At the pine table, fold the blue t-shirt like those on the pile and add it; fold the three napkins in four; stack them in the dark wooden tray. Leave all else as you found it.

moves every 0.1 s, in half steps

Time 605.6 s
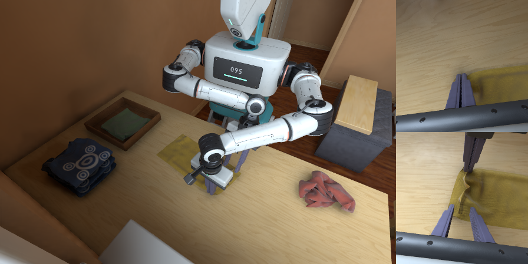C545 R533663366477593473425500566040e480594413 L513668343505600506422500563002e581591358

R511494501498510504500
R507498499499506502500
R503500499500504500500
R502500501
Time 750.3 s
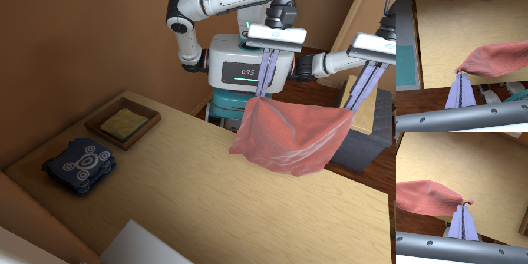C545 R545583372493598480405500532002e488544419 L599583354490598482412500547002e658558402

hold
hold
hold
hold
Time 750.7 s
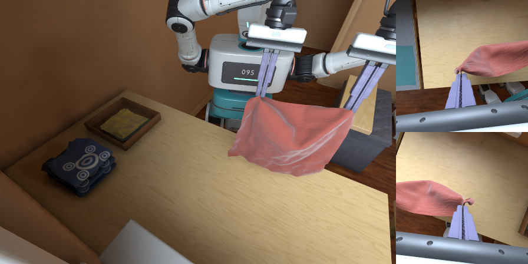C545 R545583372493598480405500532002e488544419 L599583354490598482412500547002e658558402

hold
hold
hold
hold
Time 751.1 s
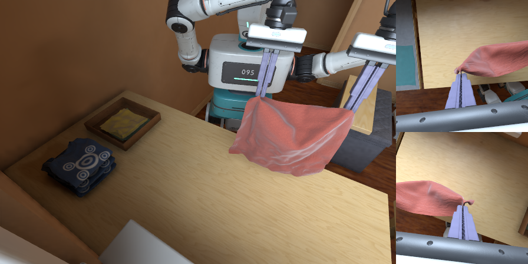C545 R545583372493598480405500532002e488544419 L599583354490598482412500547002e658558402

hold
hold
hold
hold
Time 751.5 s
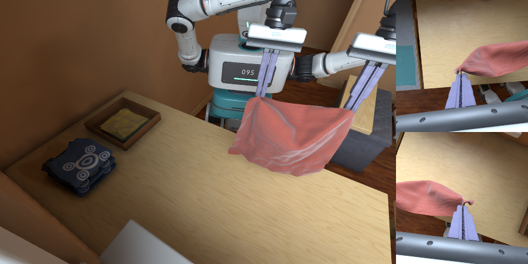C545 R545583372493598480405500532002e488544419 L599583354490598482412500547002e658558402

hold
hold
hold
hold
hold
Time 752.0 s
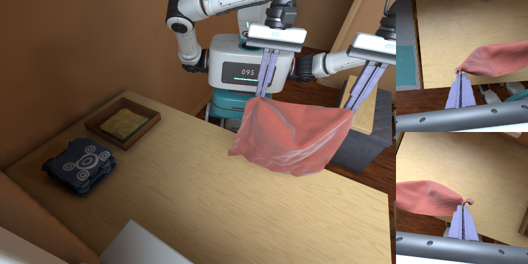C545 R545583372493598480405500532002e488544419 L599583354490598482412500547002e658558402

B500500498
B500500489
B500500474
L497500501 B500500458
